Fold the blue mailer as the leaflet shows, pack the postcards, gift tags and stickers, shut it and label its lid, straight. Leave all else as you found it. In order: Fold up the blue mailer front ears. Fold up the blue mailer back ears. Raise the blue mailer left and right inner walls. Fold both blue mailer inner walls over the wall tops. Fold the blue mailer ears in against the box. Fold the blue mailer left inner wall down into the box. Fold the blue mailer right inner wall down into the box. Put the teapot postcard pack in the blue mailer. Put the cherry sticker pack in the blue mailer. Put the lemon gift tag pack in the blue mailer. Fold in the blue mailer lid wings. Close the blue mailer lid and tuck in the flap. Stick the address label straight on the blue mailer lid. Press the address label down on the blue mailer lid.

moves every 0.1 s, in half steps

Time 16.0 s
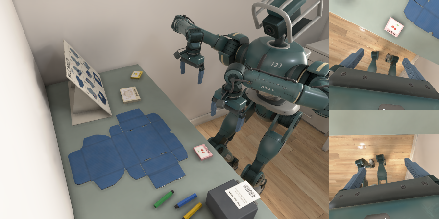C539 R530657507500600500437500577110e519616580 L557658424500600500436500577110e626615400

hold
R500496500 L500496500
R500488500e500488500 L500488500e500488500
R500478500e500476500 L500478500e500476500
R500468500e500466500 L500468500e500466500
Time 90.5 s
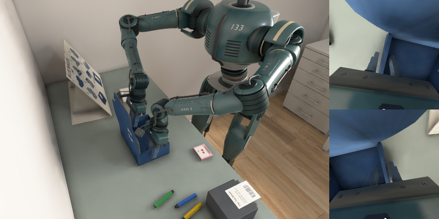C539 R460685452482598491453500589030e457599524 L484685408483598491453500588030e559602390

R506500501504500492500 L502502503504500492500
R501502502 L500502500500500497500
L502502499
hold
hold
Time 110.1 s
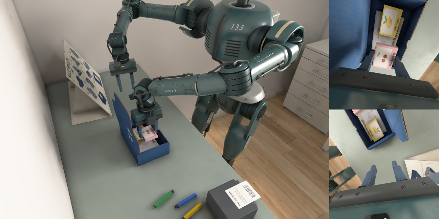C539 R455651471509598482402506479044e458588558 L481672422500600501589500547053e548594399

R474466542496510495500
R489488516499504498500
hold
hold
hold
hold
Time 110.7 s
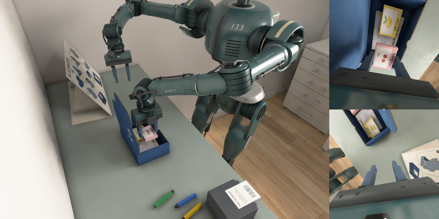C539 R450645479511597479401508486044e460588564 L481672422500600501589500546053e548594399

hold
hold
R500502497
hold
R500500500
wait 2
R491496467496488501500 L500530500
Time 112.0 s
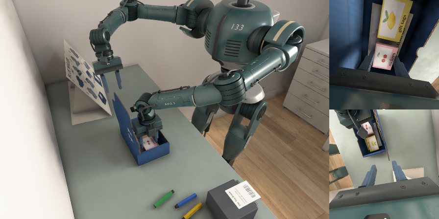C539 R443642458515596475408504460044e456587544 L481687422500600501589500547053e546603402

R488500457496484501500 L500522500
L500516500500502500511
R498498501 L501508502
hold
hold
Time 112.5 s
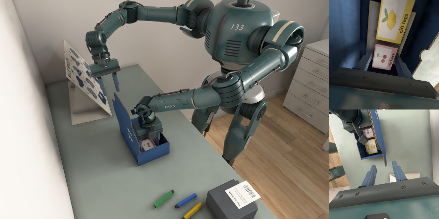C539 R442642452517595474412503453044e456588538 L481691422500600501589500546064e546606402

hold
hold
L500498500
L500486500
L500472500e501476494
L500452500e503464490
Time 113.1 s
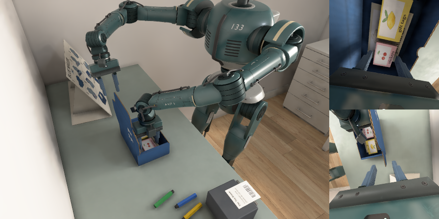C539 R442642452516595474411502454044e456588538 L481687422500600501589500546064e546603402

L503438500e503460488
L504438502
L506444498501500502491
L524448482515498507500
L542450459526498511484
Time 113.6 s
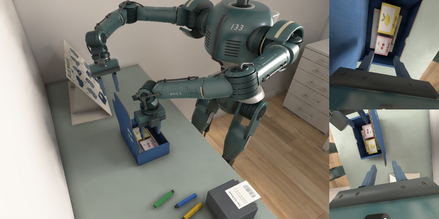C539 R442642453516595474411503454044e456588538 L485670420496600507589500546051e552594395

L546452434531500515500
L539454419531500515496e594500435
L527456408531500512500e577504456
L509452404530500513500
L485452412531500515500
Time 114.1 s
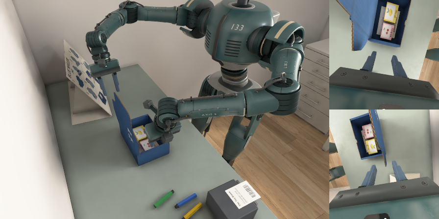C539 R442642452516595474411503454044e456588538 L492657396483592535589499546044e574595380

L460450423531500515500
L440458452526500511500
L429468481519500509500
L448482496509500506500
L477494499
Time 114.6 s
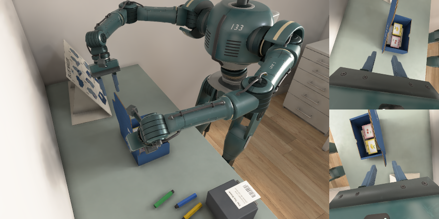C539 R442642453516595474411503454044e456588538 L478648387475582552589498546044e561599388

L494498499500498500500
hold
L498500501500500500500
hold
R500502500 L500502500
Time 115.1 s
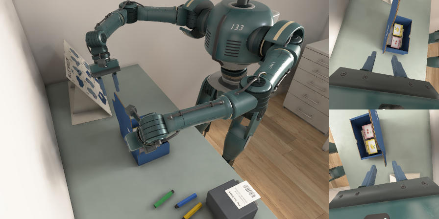C539 R442642452516595474411503454044e456588538 L477648387475582552589498546044e560599388

R504516495498502501500 L497516510500502500500
R506536488498504501488 L491532522500502500488
R508546487 L487540527500502500500
R507546485500500500476e501512484 L487538527500500500477e493512508
R506536488 L491530522
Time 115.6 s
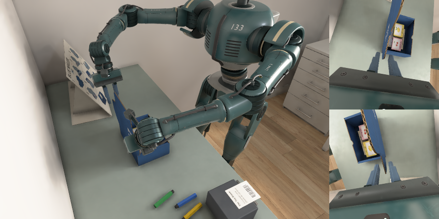C539 R443652449516595473411502455021e455591536 L475656393476582552589498545020e558602390

R505526494500500500474 L493522515500500500476
R503516498 L496516508
R502510496 L496508505
L500504503
R502504499500502500500
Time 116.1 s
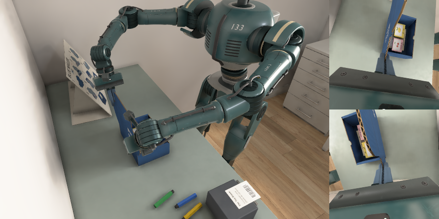C539 R444655449515595473411502455002e456593535 L474659394475582552589498545002e557604391

R504504499500516500500 L502504506500486500500
R508504501500534500500 L508504507497466500500
R514504502501550502500 L514504512498450501500
R518506501500558503500 L516504515497440502500e582476452
R518506501500562503500 L516504518498438504500e565464464
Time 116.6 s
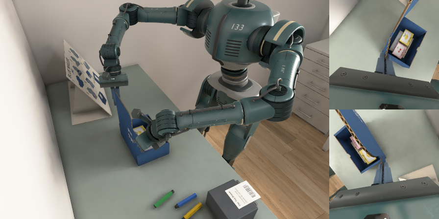C539 R447655449502595469400500494002e455590540 L477659397456582536563501577002e573601381

R519506499500562503500 L514504519500438503500e548456477
R516506498498556504500e500490497 L510504520501444504500e523446491
R516506498498548504500e501486492 L507504517499454506500e506442498
R513506498498542504500 L507506517501460504500e500454503
R513506498496542505500 L509506518501460504500e498488501
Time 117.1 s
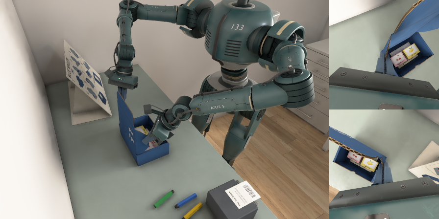C539 R451655449483593469409496540002e456587540 L480659401440579510520504598002e579587378

R515508497495542506500 L508508521500458507500e505528496
R515508497495544506500e499500486 L507508522500458507500e506556495
R518510497490550507500e501504474 L506512525501452512500e497566502
R522512496485556513500 L507514527500444517500
R523514498482556516500 L506516528501446522500
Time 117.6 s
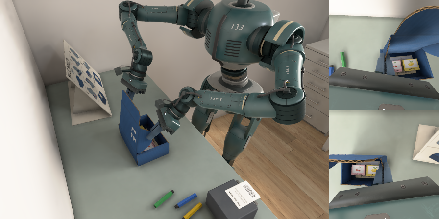C539 R456657449460587472438496578002e456587534 L482661407432569476471504596002e579601378

R524516499479550518500 L505518524500452527500
R523518501478536521500 L507520520497464530500
R522520503479524525500 L509522516494476532500
R522522506480512530500e505530466 L512524513491488534500e503556518
R522524509479504533500e507534465 L514526512486498535500e511550514
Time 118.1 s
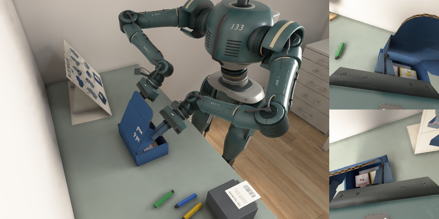C539 R462662450434568468459503591002e457594524 L485666411422543454448497585002e576619384

R519524509485498533500e508536467 L514526509483504530500e515546514
R516522508489492533522e510534470 L512524506480508527500e517536510
R509516506494492522500 L508516504486508518500
R504506502 L505506504
R500500500501500502500
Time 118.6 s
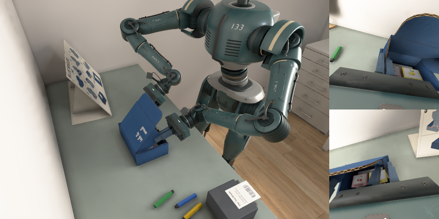C539 R465666452424551460455502589024e459601519 L487670412414524454453498588002e579627386

hold
R503498500
R504498502
R513492508
R525482514
